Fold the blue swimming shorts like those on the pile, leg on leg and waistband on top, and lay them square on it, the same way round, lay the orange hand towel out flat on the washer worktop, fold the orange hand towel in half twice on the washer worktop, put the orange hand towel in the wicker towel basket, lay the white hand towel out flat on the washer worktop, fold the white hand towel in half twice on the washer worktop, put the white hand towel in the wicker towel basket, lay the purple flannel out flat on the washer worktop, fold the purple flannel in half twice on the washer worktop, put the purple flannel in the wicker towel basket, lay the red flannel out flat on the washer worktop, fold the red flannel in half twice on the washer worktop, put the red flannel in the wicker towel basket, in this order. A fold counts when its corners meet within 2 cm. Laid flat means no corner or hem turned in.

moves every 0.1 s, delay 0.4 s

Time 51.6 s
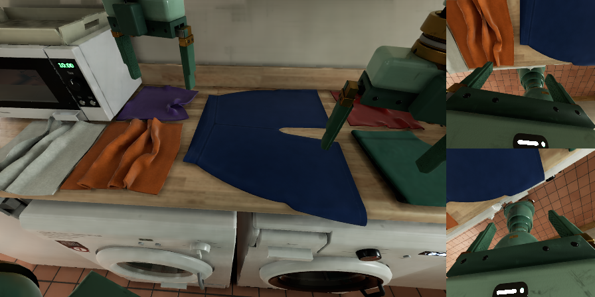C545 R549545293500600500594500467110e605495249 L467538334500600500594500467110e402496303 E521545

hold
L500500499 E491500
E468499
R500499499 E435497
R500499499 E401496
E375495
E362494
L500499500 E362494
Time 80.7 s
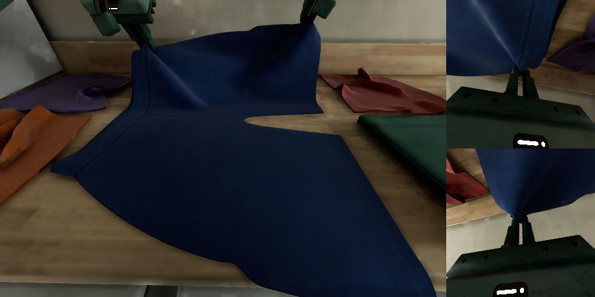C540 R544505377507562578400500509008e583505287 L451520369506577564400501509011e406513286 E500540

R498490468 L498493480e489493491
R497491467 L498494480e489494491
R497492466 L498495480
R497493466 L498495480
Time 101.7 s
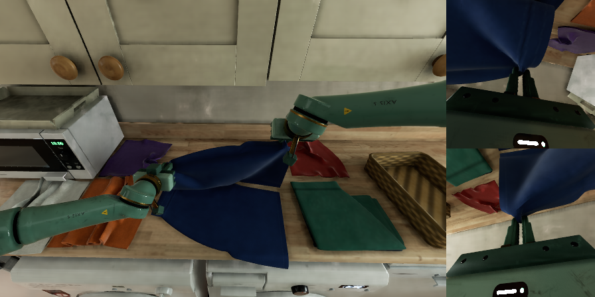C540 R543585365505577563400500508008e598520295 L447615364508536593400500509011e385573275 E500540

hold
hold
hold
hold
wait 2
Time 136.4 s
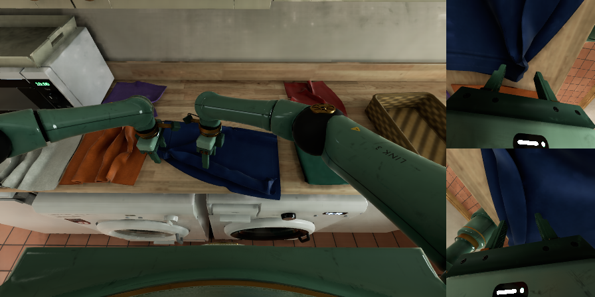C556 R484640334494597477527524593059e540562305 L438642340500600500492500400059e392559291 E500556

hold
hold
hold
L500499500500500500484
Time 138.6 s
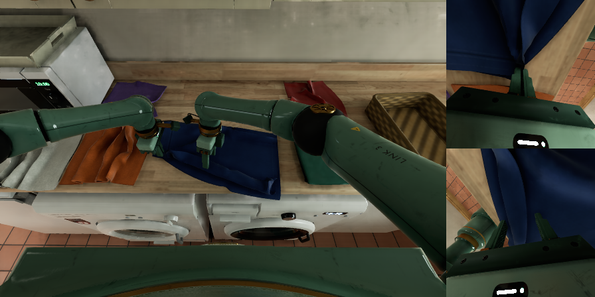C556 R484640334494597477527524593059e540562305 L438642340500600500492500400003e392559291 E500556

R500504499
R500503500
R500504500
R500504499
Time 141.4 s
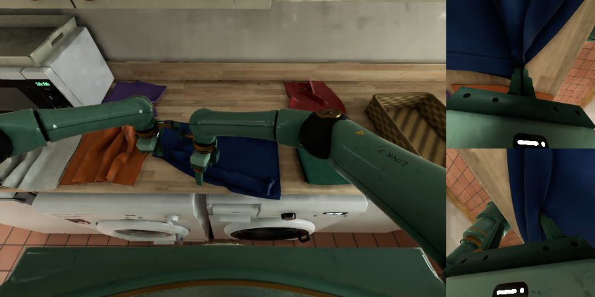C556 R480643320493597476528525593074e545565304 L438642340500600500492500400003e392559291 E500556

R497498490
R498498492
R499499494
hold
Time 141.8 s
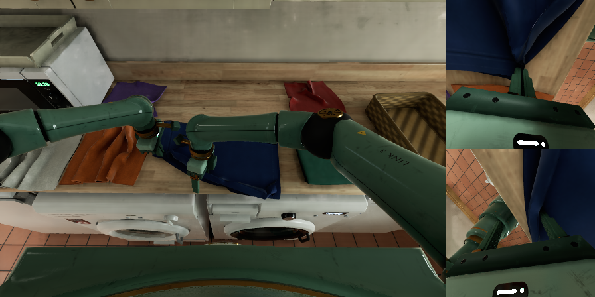C556 R478643314492597476528525593079e546565305 L438642340500600500492500400003e392559291 E500556

R500500499
hold
hold
hold
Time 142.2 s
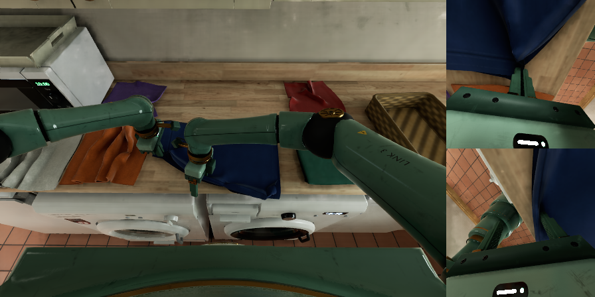C556 R478643311492597476528525593079e546565305 L438642340500600500492500400003e392559291 E500556

R499498497
R499497494
R499496491
R499496490
R498497489
R498499488
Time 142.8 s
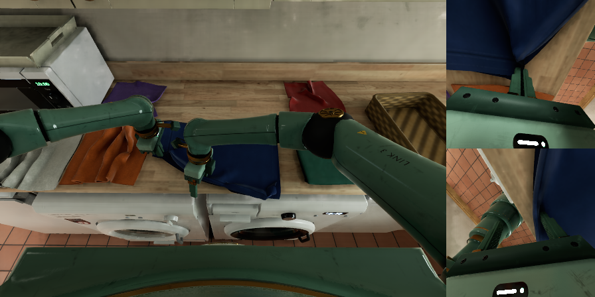C556 R477642310492597476528525593079e546565305 L438642340500600500492500400003e392559291 E500556

R498499488e499497501
R499500488
R500500489
R500501489
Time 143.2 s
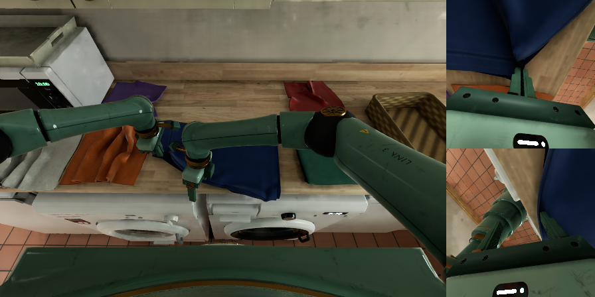C556 R477641306492597476528525593079e547564305 L438642340500600500492500400003e392559291 E500556

R499502491
R500503492
R500503494
R500503496
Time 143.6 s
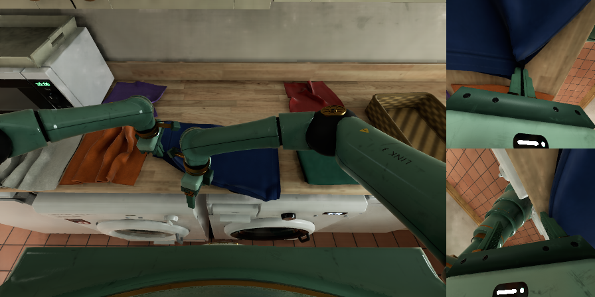C556 R476641301492597476528525593079e547564305 L438642340500600500492500400003e392559291 E500556

R500501497
hold
hold
hold
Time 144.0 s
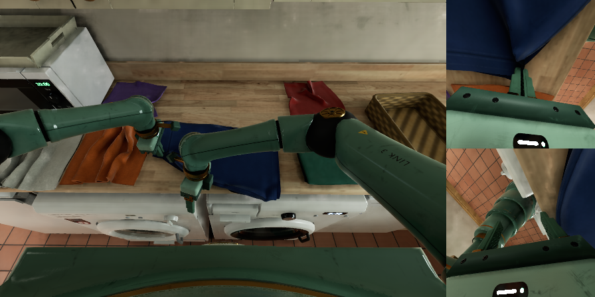C556 R476643298492597476528525593079e547565305 L438642340500600500492500400003e392559291 E500556

R505488499
R511476497
R517470496
R521471494500499499500
R526477495502498499500
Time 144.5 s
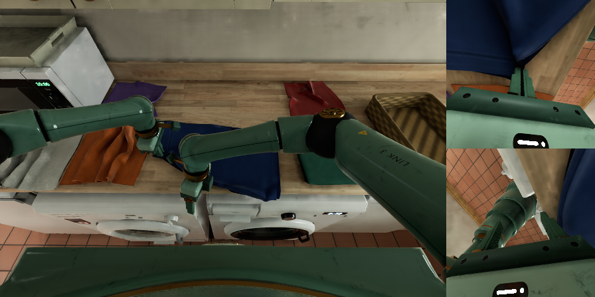C556 R477642298492597476528525593079e549564305 L438642340500600500492500400003e392559291 E500556

R529484497504496499497
R532489499505495499500
R535491501505495498500
R539492503505495498500
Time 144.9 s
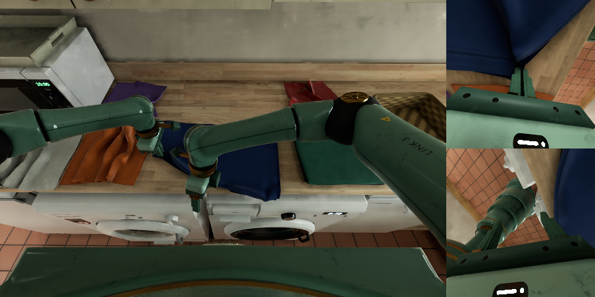C556 R484630296492597477527524593079e558556309 L438642340500600500492500400003e392559291 E500556

R541493505505495498497
R544494507505496498500
R547495509505496498500
R550496511505495498500
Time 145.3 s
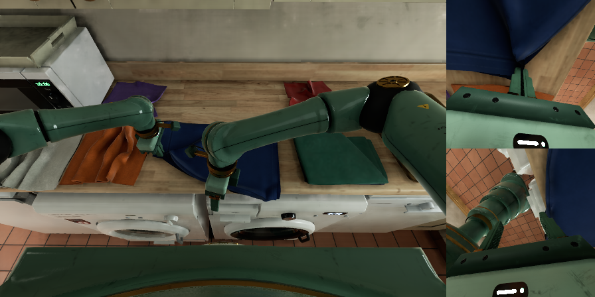C556 R498625296495599484521517596076e571550310 L438642340500600500492500400003e392559291 E500556

R552497512505495498497
R549498511505496499500
R542499510504497499500
R533499508503498499500
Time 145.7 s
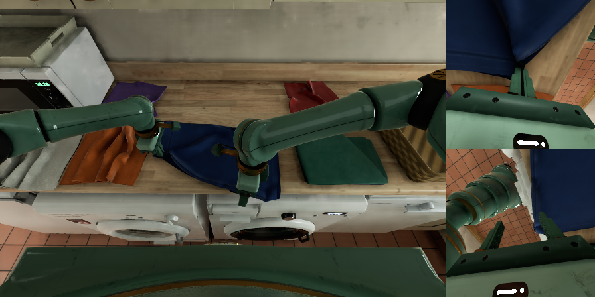C556 R517623300497600492515509599073e589545305 L438642340500600500492500400003e392559291 E500556

R524500506502498499500
R513500504
hold
hold
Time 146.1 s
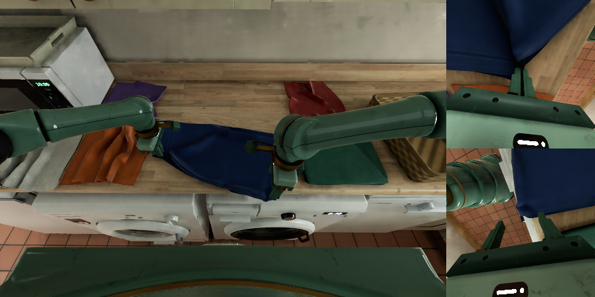C556 R536622305498600498509502600070e605543296 L438642340500600500492500400003e392559291 E500556

hold
hold
R499500505501496499500
R498500512501492499503
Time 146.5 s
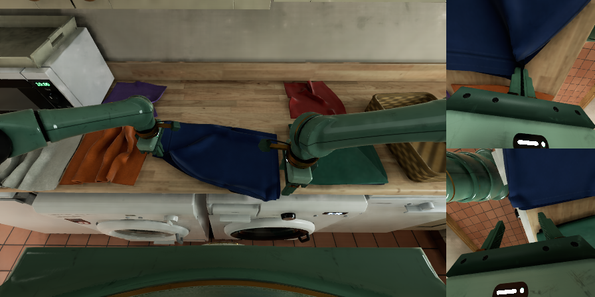C556 R541622306499600500508501600070e608543294 L438642340500600500492500400003e392559291 E500556

R497500519501488499500
R497500522502485499500
R496500523502484498500
R496501523502484498505
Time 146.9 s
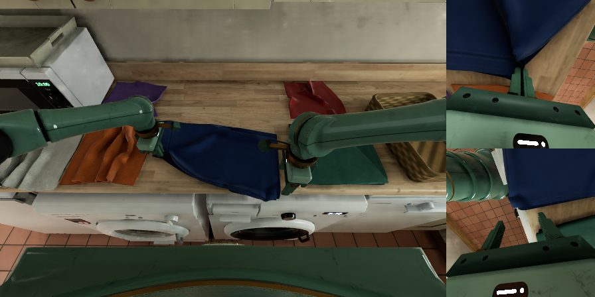C556 R541622308500600500504500600071e606543295 L438642340500600500492500400003e392559292 E500556

R496501523502484498500
R497502523502485499500
R497502523502485499500
R497502523502484498504
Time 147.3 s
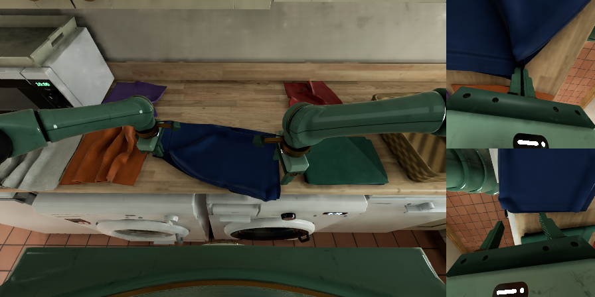C556 R539623317502600502482498598078e602543298 L438642340500600500492500400003e392559291 E500556

R496503522502484498500
R496503522502485499500
R496503522503485499500
R497504522503484499505
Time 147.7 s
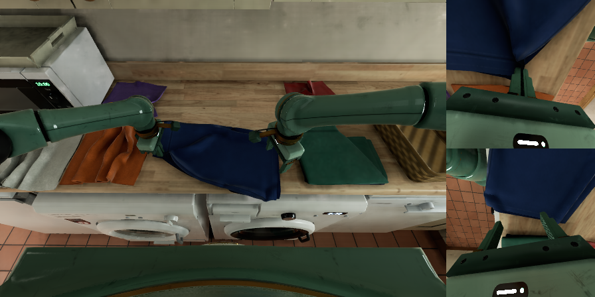C556 R538624327503600505460496591082e598544301 L438642340500600500492500400003e392559291 E500556

R496504522502484499500
R496504522502484498500
R496505522502484498500
R497505522503485498505
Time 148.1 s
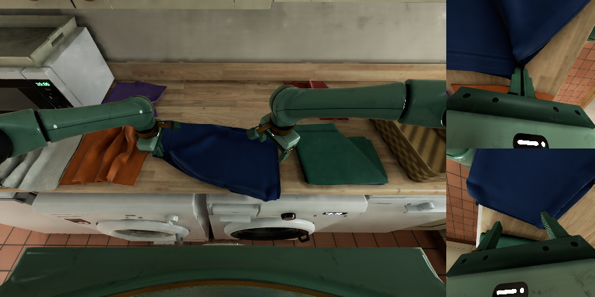C556 R536625337504600509439495579087e594546303 L438642340500600500492500400003e392559291 E500556

R496505522503485498500
R496507523503485497504
R496510524504485497500
R495513524505485497503
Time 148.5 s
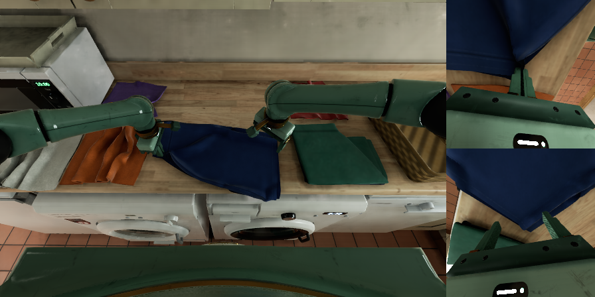C556 R535627346504599512424496564087e590548304 L438642340500600500492500400003e392559291 E500556

R497517521505485496500
R498519517504486496500
R499521511503490497500
R500520505502495499500
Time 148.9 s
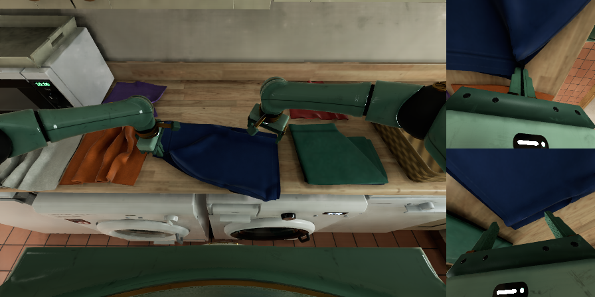C556 R533631357505598518410497543099e581553306 L438642340500600500492500400003e392559291 E500556

R501519501
R501515500501500500500
R500508500
R500502500
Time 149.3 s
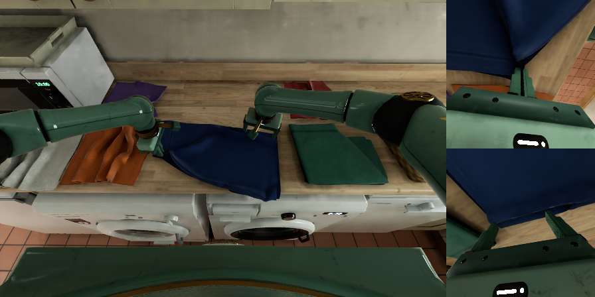C556 R532639364506597522404500527099e576558306 L438642340500600500492500400003e392559291 E500556

hold
hold
R500500499
hold
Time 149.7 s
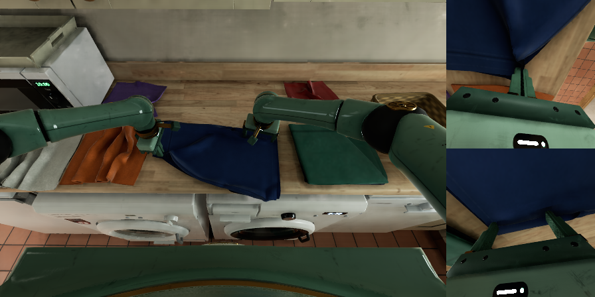C556 R532645364506597523403500526099e574561305 L438642340500600500492500400003e392559291 E500556

R500501499
hold
R500501500
R500501500
hold
R500501499
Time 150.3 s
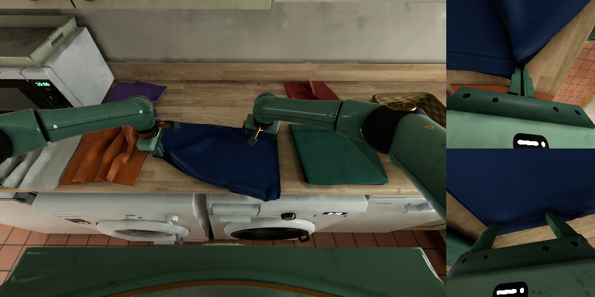C556 R532646364506597524403500526099e574562305 L438642340500600500492500400003e392559291 E500556

hold
hold
hold
R500500501
R500500502
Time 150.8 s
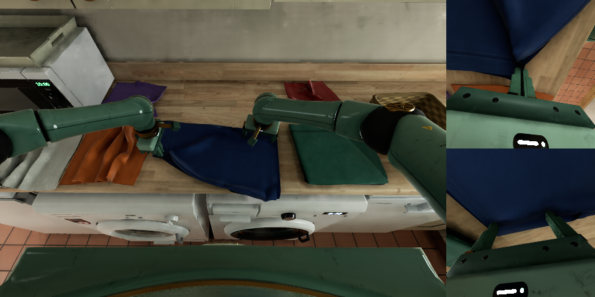C556 R532646364506597524403500526099e574562305 L438642340500600500492500400003e392559291 E500556

R500501503
R501501503
R501500504
R501500504
R501501504
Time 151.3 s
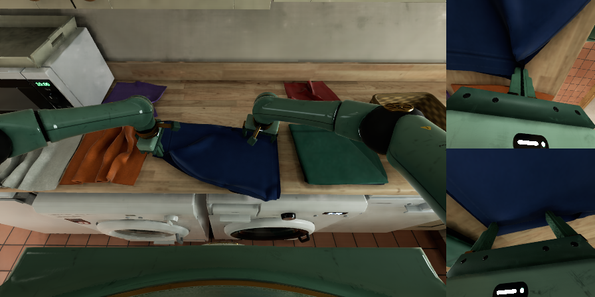C556 R532646365506597523403500526099e573562305 L438642340500600500492500400003e392559292 E500556

R501500504
R501500504
R501501504
R500501503
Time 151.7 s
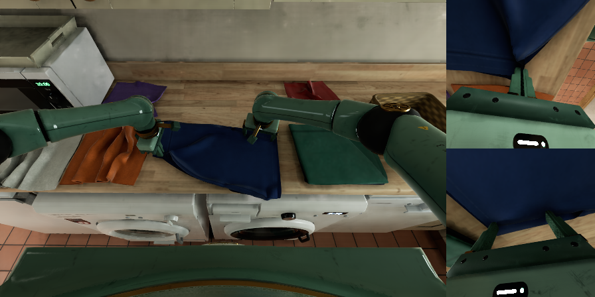C556 R532646366506597523403500526099e572562305 L438642340500600500492500400003e392559291 E500556

R500500503
R501500503
hold
hold
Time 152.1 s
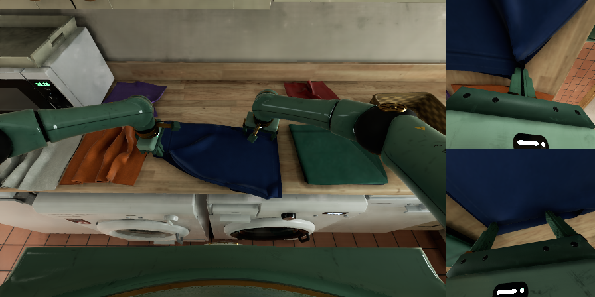C556 R532646368506597523403500526099e571562306 L438642340500600500492500400003e392559292 E500556

hold
R500489499501500500497
R500479497501500500492
R500477493500503500500
R499480489499506501500
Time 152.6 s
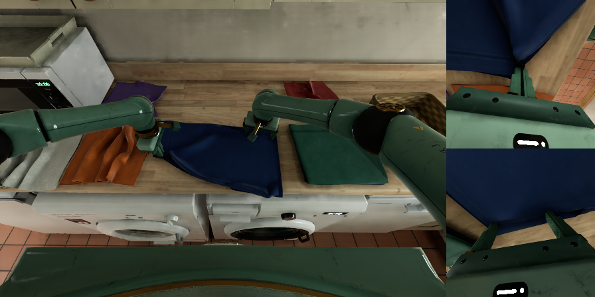C556 R532646369506597523403500526099e570563306 L438642340500600500492500400003e392559291 E500556

R498485485498510503500
R498490483498514503493
R498493479497516503500
R498494476497516503496
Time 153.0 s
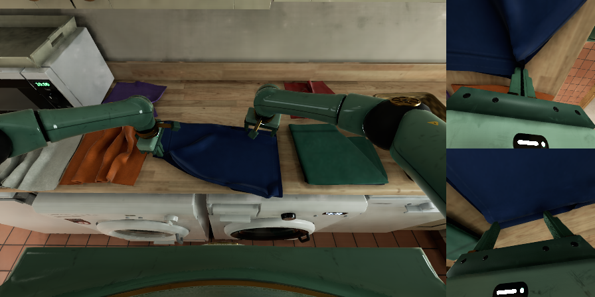C556 R532639366506597524404499529091e576558306 L438642340500600500492500400003e392559291 E500556

R497494474497516504500
R497495473497515504496
R497496473497515503500
R497497473497516503496
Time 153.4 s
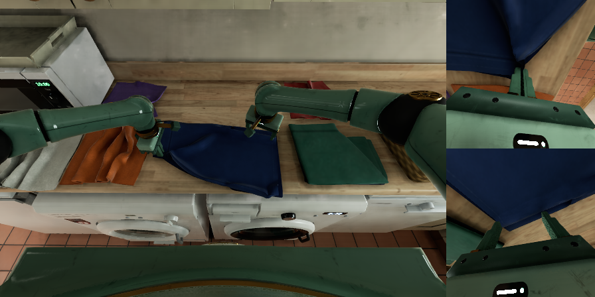C556 R531634358506598520412496548080e581555306 L438642340500600500492500400003e392559291 E500556

R496498473497516504500e509495498
R497499473497515504497
R497499475498515503500
R497500477498516502500
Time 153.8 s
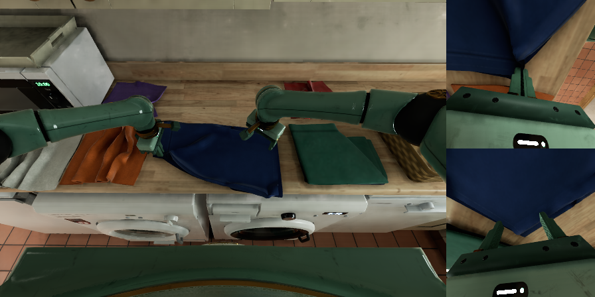C556 R530632347505599515426494567072e586554304 L438642340500600500492500400003e392559291 E500556

R497500479498516502500
R498500479497516502495
R498501479497516501500
R498502479498516501500
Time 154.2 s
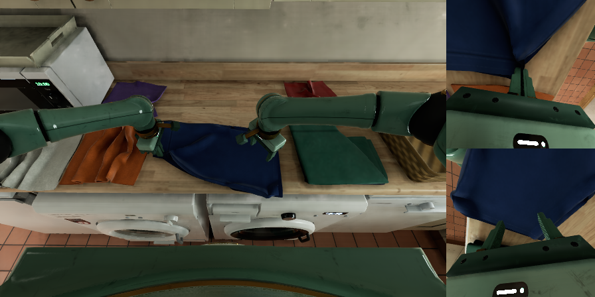C556 R529632336503599511444492582069e589553303 L438642340500600500492500400003e392559291 E500556

R497502480498515501500
R497502480498515501496
R497503481498516501500
R498504481498516502500
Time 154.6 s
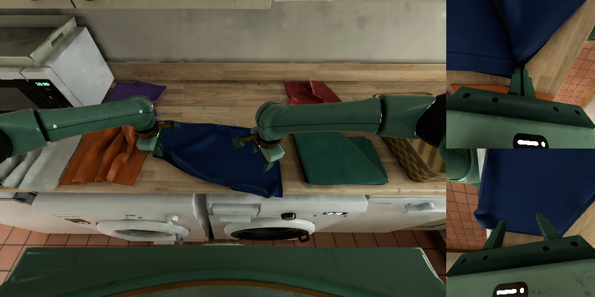C556 R528632327503600507465494594064e590553303 L438642340500600500492500400003e392559291 E500556

R498505481498516502500
R498505482498515501496
R498504484499514501500
R497504486499512501500
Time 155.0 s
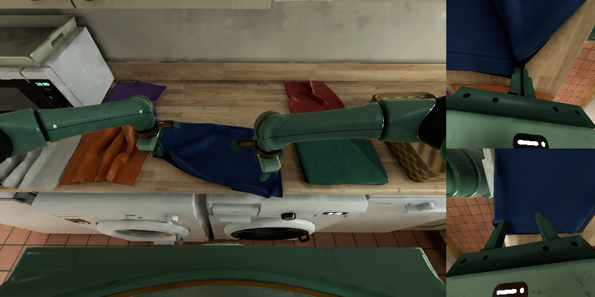C556 R527633319502600504489496599060e591554302 L438642340500600500492500400003e392559291 E500556

R498504490499509501500
R499503493499506501500
R500501496
hold
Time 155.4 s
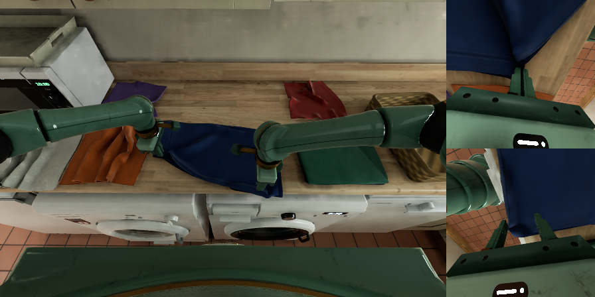C556 R526636312500600502511498599056e592556301 L438642340500600500492500400003e392559291 E500556

hold
hold
R501503499
R501508497500500500497
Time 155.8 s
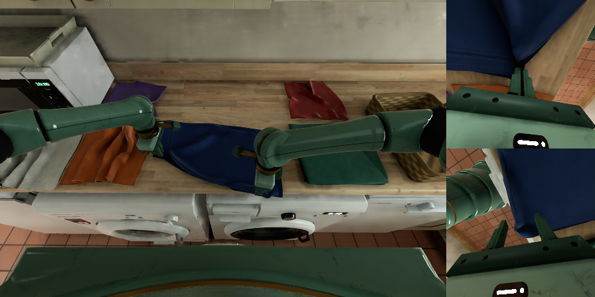C556 R526637309500600500518500598056e592557300 L438642340500600500492500400003e392559291 E500556

R502512496
R503513496
R503513496
R502511497
R501508497
